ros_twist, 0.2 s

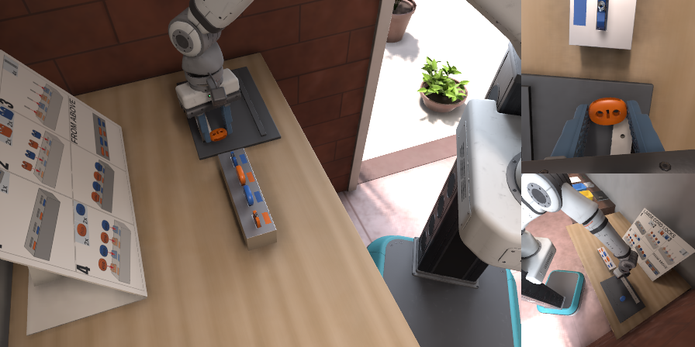R -24 -594 44, 7 6 -100, 67 -74 0, 37. Base. Camera 542 -318 664, -60 -20 -78, -26 97 -5

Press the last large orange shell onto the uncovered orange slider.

twist: {linear: {x: -0.002, y: 0.015, z: 0.057}, angular: {x: 0.12, y: -0.29, z: -0.68}}
gripper: {position: 0.029}
cmd_vel: {linear: {x: 0.000, y: 0.000}, angular: {z: 0.00}}
